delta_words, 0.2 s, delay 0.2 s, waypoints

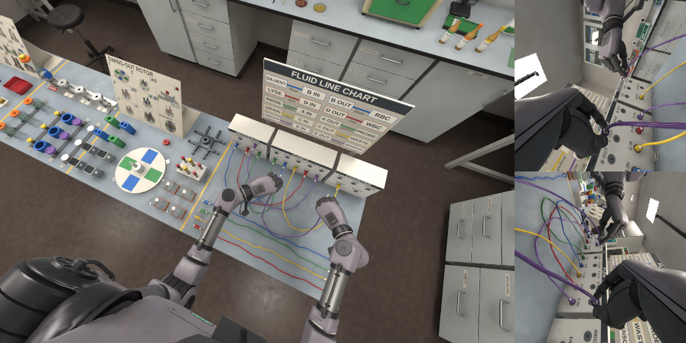R 276 763 171, 35 64 68, -76 -23 60, 0, tips 12 37 123, 21 57 125, 5 45 63, -12 43 56, -28 40 51. L 84 762 258, 52 59 61, -79 61 9, 0, tips 12 -36 123, 21 -57 125, 5 -45 63, -12 -43 56, -28 -40 51. Base. Camera 926, 0 93 36, 100 0 0

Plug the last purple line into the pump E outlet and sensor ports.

R left 2 up 3 away 6 tipnear 1 ccw 1t509513496i499486494m500499501r500501499l500500500 L right 6 up 2 away 1 cw 2 open 1t509487496i499514495m500500500r500500500l501501501 B500500500
